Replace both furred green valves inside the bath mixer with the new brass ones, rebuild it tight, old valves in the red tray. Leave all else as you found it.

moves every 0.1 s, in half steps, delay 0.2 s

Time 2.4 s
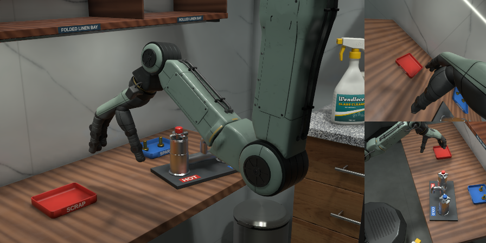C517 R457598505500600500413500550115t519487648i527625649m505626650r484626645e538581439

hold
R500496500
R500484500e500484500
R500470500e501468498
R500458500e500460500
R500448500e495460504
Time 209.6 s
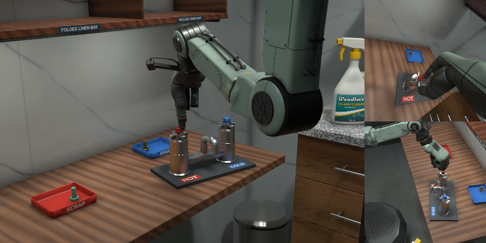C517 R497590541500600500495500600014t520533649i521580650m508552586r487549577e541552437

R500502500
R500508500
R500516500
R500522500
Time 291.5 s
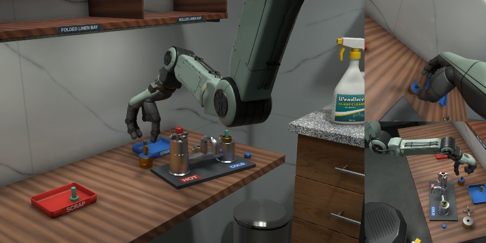C517 R469608566500600500423500564048t519523648i531590650m508589650r487548579e528559471

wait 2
Rt500496501i499505501m499495498
Rt500485502i496517502m498480485
Rt500473501i494527500m499465462
Rt500470498i493528497m500471451
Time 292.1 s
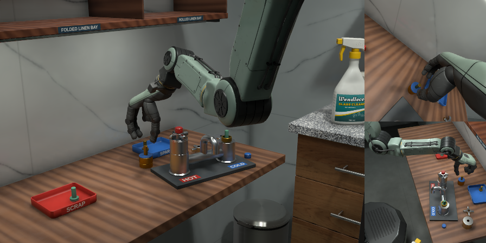C517 R469608566500600500423500564048t519522649i530591651m508588649r487548579e528559471

Rt501479497i493518496m502486459
Rm501497482
Rt500496499m501499493
Rm500500496
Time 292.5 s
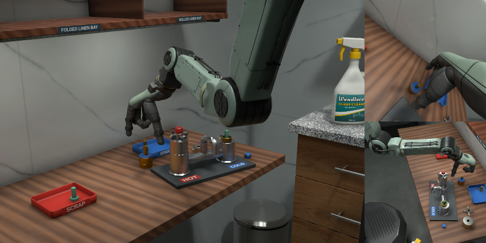C517 R469608566500600500423500564078t519491648i522623649m507553598r487548579e528559471

hold
hold
hold
hold
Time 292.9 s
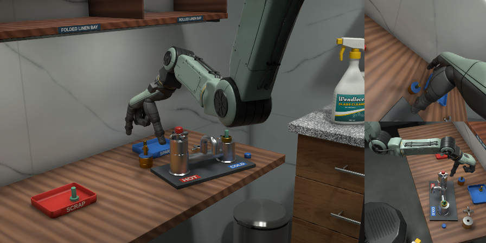C517 R469608566500600500423500564083t519487647i520625648m508553590r487548579e528559471

R513484499t500503501i499491502
R528466501500498500500t500506501i499487501
R548450503t500509501i500486501
R569444504500498500500t500511500i500489500
R587458506498496499500t500511500i500490500
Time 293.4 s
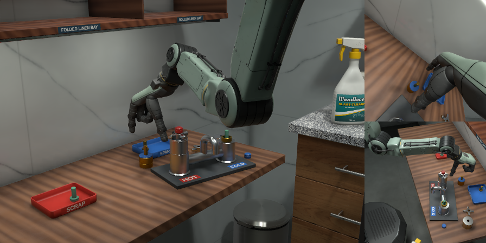C517 R472605566500600500423499564076t519490648i519616650m508553590r487548579e529559471

R598476507498496499500t500511500i500489500
R604492506498496499500t500510500i500489500
R605500507498496499500t500511500i500489500
R605502507498496499500t500511500i500489500
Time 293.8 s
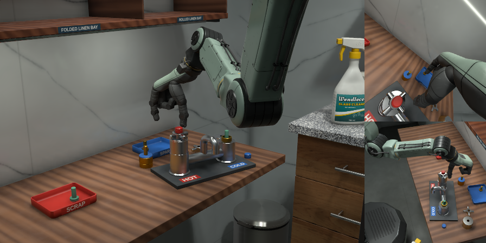C517 R490595568499600501422499562055t520503649i519602650m508553590r487548579e535560471

R604502506498496499500t500511500i500489500
R601502506501496498500t500511500i501489500
R594502506501496498500t500510500i500494500
R572502504t500510500i500495500
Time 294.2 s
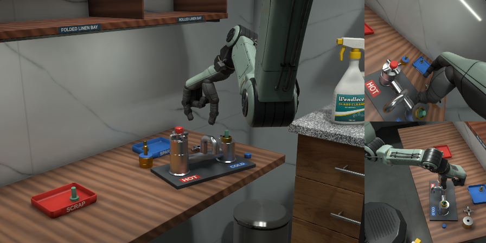C517 R513596569499600500420499559034t519517649i520588650m508552589r487548579e542560472

R548500503t500510500i500496500
R525500502t501510498i502487497m500500499r500500499
Rt500499500i500499500m500500501r500500501
Rt500499500i500502500m500500501
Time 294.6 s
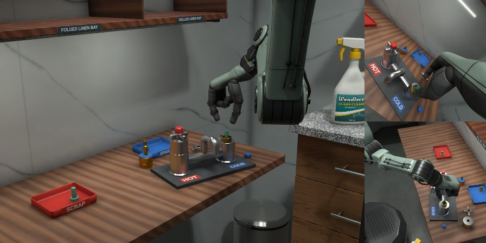C517 R530596570499600501419499558018t519529649i520581650m508552589r487548579e548559473

Rt500506499i500497499m500500499r500501500
Rt500500501i500501500m500500499r500501500
Rt500502500i500500501r500500499
Rt501516496i502487497m500500498r500500498
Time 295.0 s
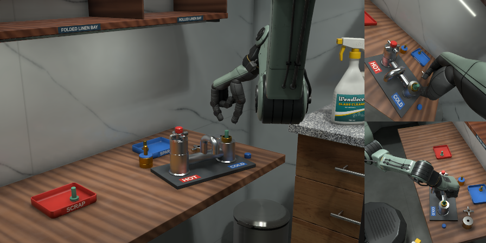C517 R531596570500600501418500558013t520533648i521577649m508552590r487548580e548559474

Rt500501500i499502501m500500501r500499500
Rt500496501i499505501
hold
Rr500500501
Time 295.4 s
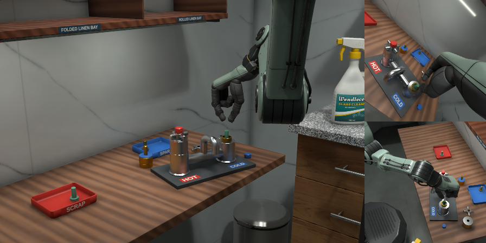C517 R531596570500600501419500558000t520543646i522569648m508552588r487549578e548559474

R500502500
R500514500
R500528500
R500534500
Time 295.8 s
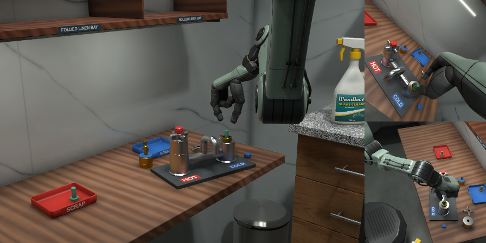C517 R531596570500600501419500558013t520534649i520578650m508552590r487548580e548559474

R500534500
R499530497500498500500
R499526497
R500514500500500500500
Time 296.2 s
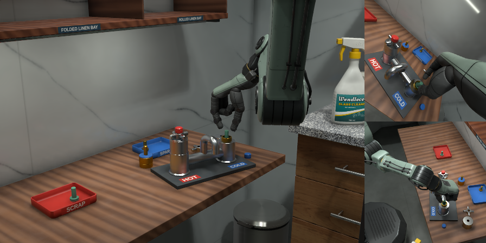C517 R531603570500600500418500558013t520534649i520578650m508552590r487548580e548560473

hold
hold
Rt500503500i500498500
Rt500506500i501495500
hold
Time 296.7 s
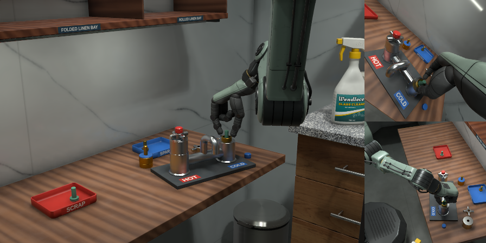C517 R531607570500600500418500557013t520534649i520578650m508552590r487548580e548560472

Rt500505500i501495500
Rt499504500i500495500
Rt499504500i500495500
Rt500505500i500495500
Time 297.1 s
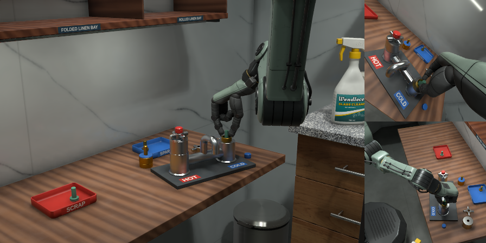C517 R531607570500600500418500557004t520539649i522573650m508552590r487548580e548560472

Rt500501499i500498499
Rt501513495i502487495m500500498r500500498
Rt503525490i505476489m500499496r500500496
Rt504533486i506468485
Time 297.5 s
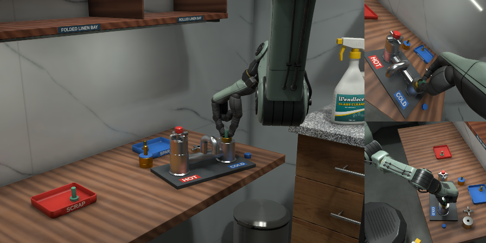C517 R531606570500600500418500557000t519542649i521570651m508552590r487548580e548560472

Rm500500496r500500496
Rt505525488i500479488m500500496r500500497
Rt508525489i503479489m500500496r500500497
Rt505493503i497509504m500500506r500500505
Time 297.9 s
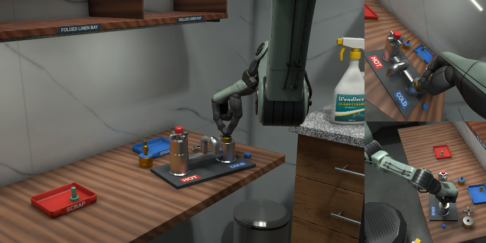C517 R531606570500600500418500557000t515550646i525559647m508552586r487548576e548560472

Ri498506504r500500506
R502494501i499504503
R501488503t505505500i500502501m500501501
R499486504t504520494i502489495m500500497r500501498
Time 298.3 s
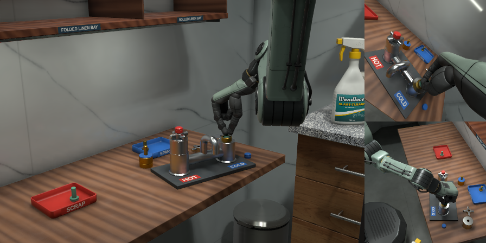C517 R530606570500600500418500557000t515545648i523559648m508552588r487548578e548560472

R499488502t505532487i505476487m500499496r500500496
R500492500t505533485i506471484m500500496
Ri506472485m500500496r500500497
Rt505526488i505477488m500500496r500500497
